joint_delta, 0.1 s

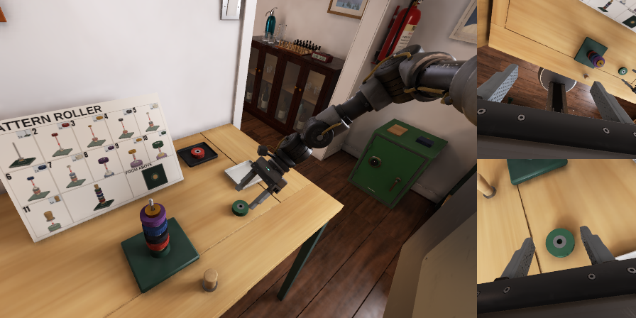R joints 69 63 -123 95 -3 20 -129, 455 -332 60, 26 70 -67, 94 -35 0, 69. L joints 136 8 -128 76 -74 51 150, 571 158 513, 0 0 -100, 0 -100 0, 110. Torso joints 844. Camera 205 89 582, 45 -64 -62, -76 -64 11

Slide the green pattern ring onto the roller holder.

R480482504480514500501500 L500499499499500501499500
